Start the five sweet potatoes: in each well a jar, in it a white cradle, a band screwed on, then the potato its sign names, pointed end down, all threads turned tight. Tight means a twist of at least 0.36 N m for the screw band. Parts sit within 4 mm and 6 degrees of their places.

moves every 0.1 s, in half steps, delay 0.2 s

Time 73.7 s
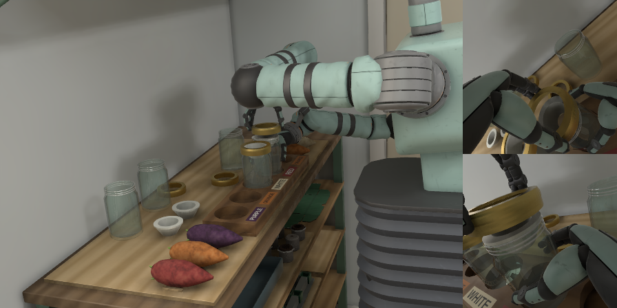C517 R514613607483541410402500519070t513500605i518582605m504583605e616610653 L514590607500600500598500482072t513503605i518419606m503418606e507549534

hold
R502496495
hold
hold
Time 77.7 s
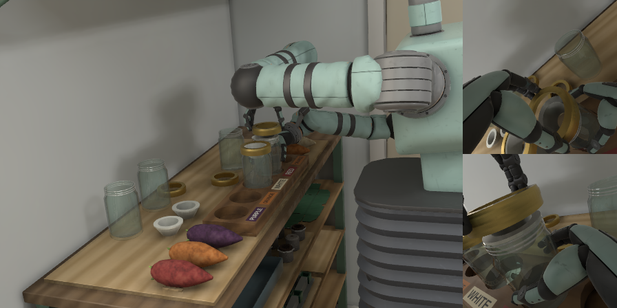C517 R514613607483541410402500519070t513499605i518582605m504582605e616610653 L514589607500600500598500481072t513504605i518420606m503419606e507549534

L496498493
L496500493
L497506495
L500512496
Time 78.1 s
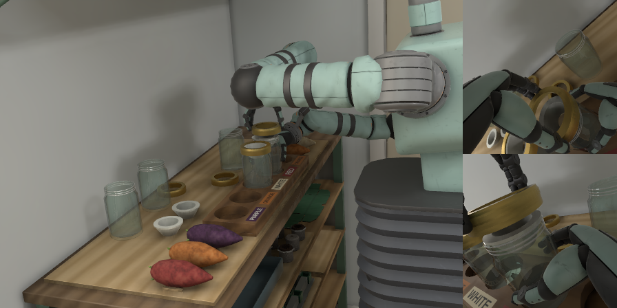C517 R514613607483541410402500519070t513499605i517582605m504582605e616610652 L514590607500600500598500481072t513503605i518420606m503419606e506549533

L501516497
L503516496
L503512496
L501506497500518500500
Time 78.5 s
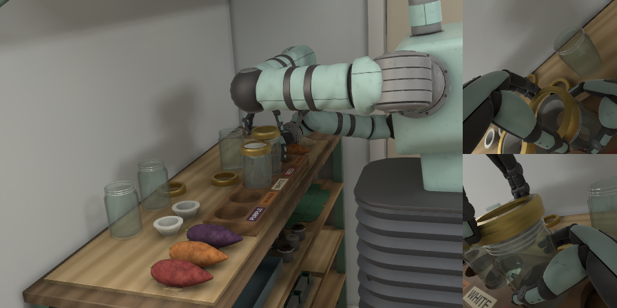C517 R514613607483541410402500519070t513499605i517582605m504582605e616610652 L513593606500600500598500481072t513503605i518420606m503419606e506552533

L501502497500560500500
L501500497500596500500
L500500496500610500500t500484501
L500500496500612500500
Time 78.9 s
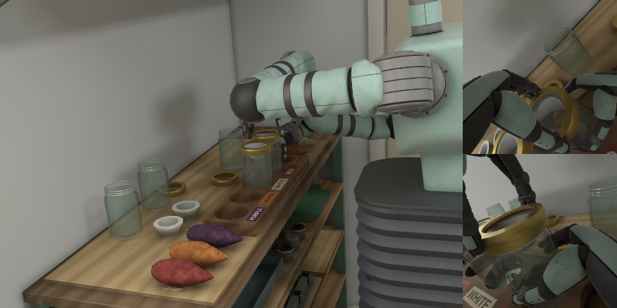C517 R514613607483541410402500519070t513499605i517582605m503582605e616610652 L514595607500600499588500453072t513504605i517420606m503419606e504562525

L501500497502612499500
L501500497501612497500e501534468
L500500496499612498500
L500500496500612500500
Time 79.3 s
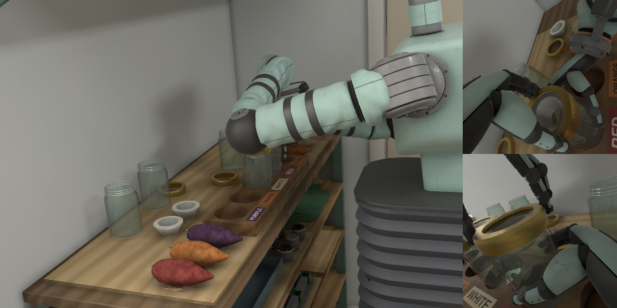C517 R514613607483541410402500519070t513499605i517582605m503582605e616610652 L514595606500600499525499403072t513503605i518419606m503419606e503571514

L501498497502610499500e512500539
L501498497499610498500
L500498496499612498500
L501498497500612500500
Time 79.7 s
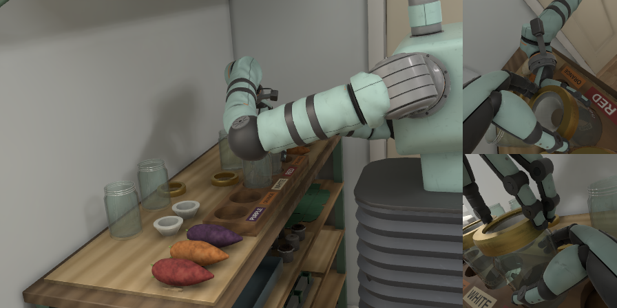C517 R514613607483541410402500519070t513499605i517582605m503582605e616610652 L514595606500600500445500417072t513502605i518418606m503418606e505571521

L501498497500610500500t499486502i499516502m501503500
L500498496500592500500t499491501i500509501m501502500
L500496496501548502500t500498500i500501500m500501500
L500492496499506503500t501500500i500499500m500499500
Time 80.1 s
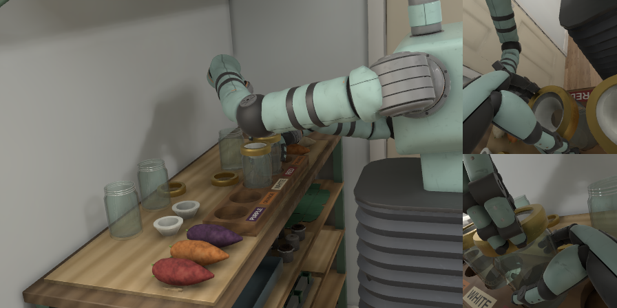C517 R514613607483541410402500519070t513499605i517582605m503582605e616610652 L514595607501600500401501485072t513503605i517419606m503418606e512561539

L500486496498480501500t500501500i500498500m500498500
L500482496500458500500t500502500i500498500m500497500
L502488495501430502500t500503500i500498500m500497500
L502496495501408502500t500505499i500497499m500496500e470546428
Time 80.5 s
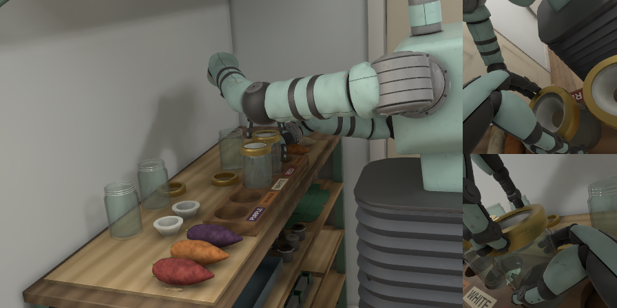C517 R514613607483541410402500519070t513499605i517582605m504582605e616610652 L513594607500600500401500486075t513504605i518416606m503417606e510561536

L500498496500400500500i500497499m500497499
L501498497502400499500t500503499m500497499
L502496499502402499500
L503496496502402499500e487506455
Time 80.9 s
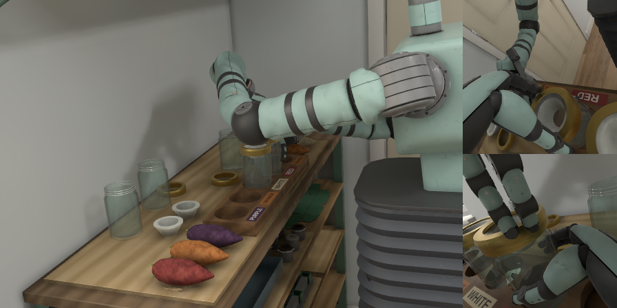C517 R514613607483541410402500519070t513499605i517582605m503582605e616610652 L513593606499600499432499427081t513509604i518414605m503412606e504569520

Rt500522500m501493501 L503498496502400499500
L501498497502400499500i500498499e493486488
L501498497500400500500
L501500497500400500500
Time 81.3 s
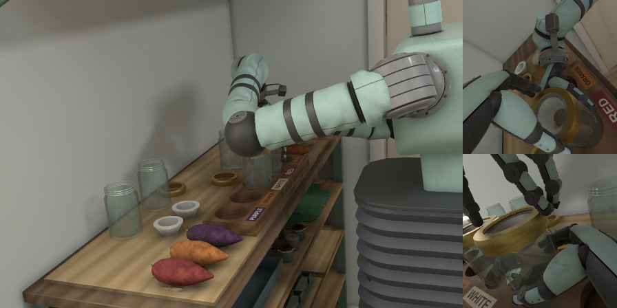C517 R514613607483541410402500519071t513499605i517582605m504582605e616610653 L514593606500600499501499400081t513510603i518413605m503411605e501567513

L501502497501400502500e506470545
L501500497501400502500
L502500499500400500500
L501502497501410502500t500492501i500502500m500504500
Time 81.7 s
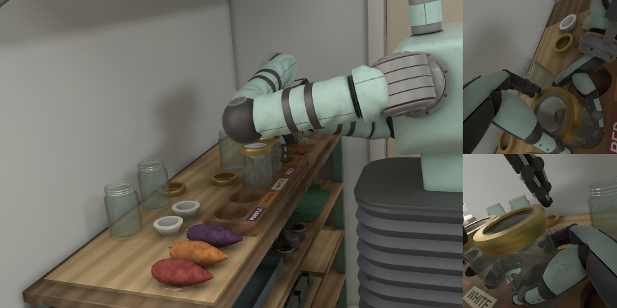C517 R514613607483541410402500519071t513499605i517582605m504582606e616610652 L514594606500600499569499427081t513510603i518415606m503411605e502560522

L501504497501434502500t500491501i500507500m500510500
L501504497500460500500m500511500
Lt500499501i500495499m500505500
L500498496500496500500t501495501i500498500m500499500
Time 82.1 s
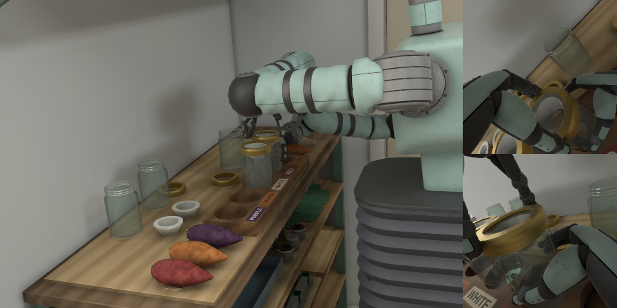C517 R514613607483541410402500519071t513499605i518582605m504582606e616610652 L514595606500600500597500477074t512505604i518419606m503418605e506550533

Lt501487502i500504501m500501500
Lt501480501i500512502m500505500
Lt501478501i500511501m500506500
L501498497500510500500t501478501i499510501
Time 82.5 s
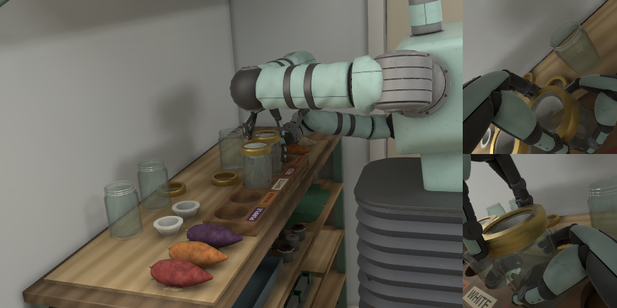C517 R514613607483541410402500519071t513499605i518582605m504582606e616610652 L513595606500600500598500481073t512504604i518418606m503419605e506550533

L501500497499552498500i499510501
L501500497499592498500i500510501m501504500
L503500496500608500500i500510501
L503500496500612500500
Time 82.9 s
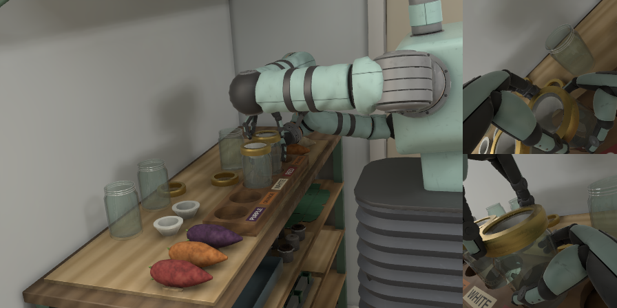C517 R514613607483541410402500519071t513499605i517582605m504582606e616610652 L513595606500600499590499457072t512504604i517419606m503421605e503558525

L503500496501612497500
L500502496501612497500
L500500496501612497500e503528485
L500500496499610498500
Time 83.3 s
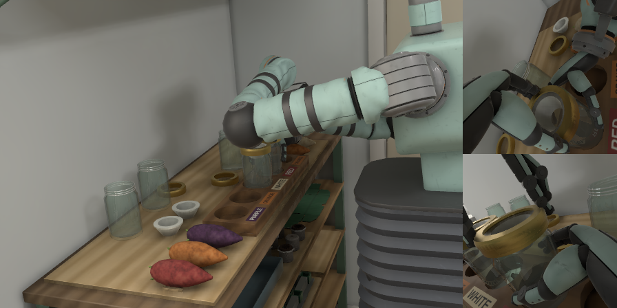C517 R514613607483541410402500519071t513499605i517582605m504582606e616610652 L514596607500600499528499404072t513503605i518418606m503420605e501567513

L500502496499610498500
L500500496500612500500
L500500496500612500500e522486574
L500500496499612498500t499480500i500511501
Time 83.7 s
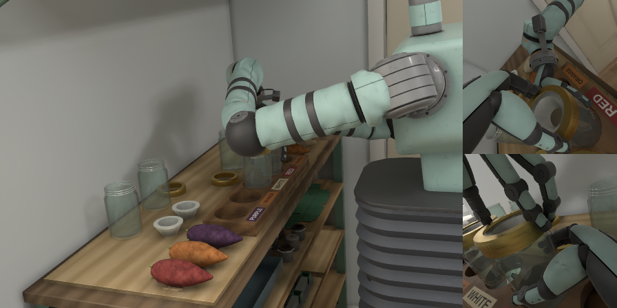C517 R514613607483541410402500519071t513499605i518582605m504582606e616610653 L514596607500600500448499414072t513503605i518417606m503420605e503568519

L500500496499612498500
L498500496500600500500t500486501i500506501m500504500
L498498496499560503500t501496501i500502501m500501500
L500494496499516503500t501501500i500499500m500499500
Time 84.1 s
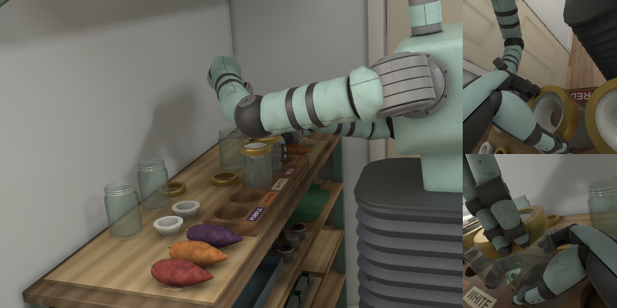C517 R514613607483541410402500519071t513499605i518582605m504582606e616610653 L514596607501600500402501480072t512502604i518417606m503419605e511561538

L500486496499486503500t500502500i500499500m500499500
L500480496501464502500t500502500m500498500
L502484495501436502500t500502500m500498500
L503494496500412500500t500505499i500499499m500494500
